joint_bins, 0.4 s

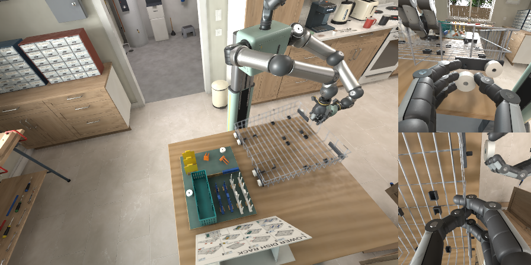R joints 104 1 -115 79 -60 17 95, 559 70 165, 3 13 -99, 23 97 13, 0, tips 0 3 140, 23 -8 139, 0 11 149, -23 -10 140. L joints 53 46 -76 64 -66 65 89, 490 166 107, -20 -97 -16, -98 20 0, 24, tips 0 25 145, 23 -14 145, 0 -17 146, -23 -19 146. Torso joints 837. Base. Camera 966 -869 1014, -62 23 -75, 45 89 -10

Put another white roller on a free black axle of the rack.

128 128 128 129 128 128 128 0 128 128 128 128 128 128 128 128 128 128 128 128 123 129 139 136 129 120 134 19 128 128 128 128 128 128 128 128 128 128 128 128 128 128 128 128
